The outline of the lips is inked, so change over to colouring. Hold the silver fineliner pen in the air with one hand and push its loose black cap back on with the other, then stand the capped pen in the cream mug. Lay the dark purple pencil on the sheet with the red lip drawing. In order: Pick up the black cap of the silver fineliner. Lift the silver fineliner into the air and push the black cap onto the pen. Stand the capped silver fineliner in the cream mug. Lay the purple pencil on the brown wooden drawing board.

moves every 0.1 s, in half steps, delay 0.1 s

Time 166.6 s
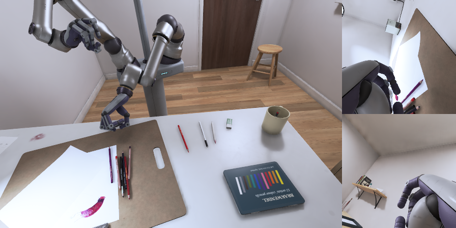C540 R438541403577544454532411468000t517535613i524567614m505537598r489530588 L443615372522579443583516554000t518464613i524434614m505464598r489469588

L516490518
L505500503
hold
hold
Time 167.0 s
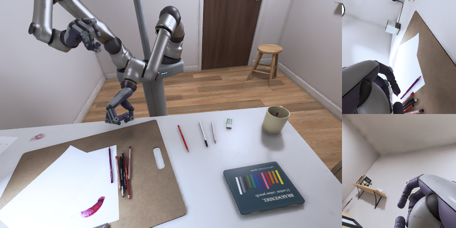C540 R438541403577544453532411468000t517535613i524567614m506537598r489530588 L445614374522580444583515554000t518464613i524434614m505464598r489469588

hold
hold
hold
hold
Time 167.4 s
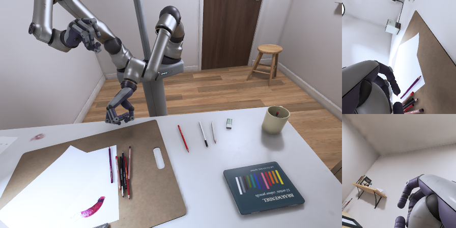C540 R438541403577544453532411468000t517535613i524567614m505537598r489530588 L445614374522580444583515554000t518464613i524434614m505464598r489469588

hold
hold
hold
hold
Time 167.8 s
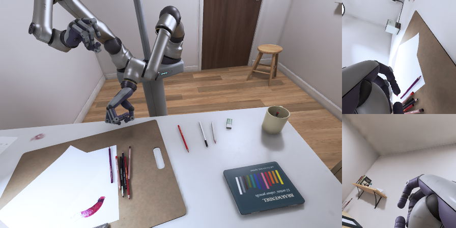C540 R438541403577544453532411468000t517535613i524567614m506537598r489530588 L445614374522580444583515554000t518464613i524434614m506464598r489469588

done
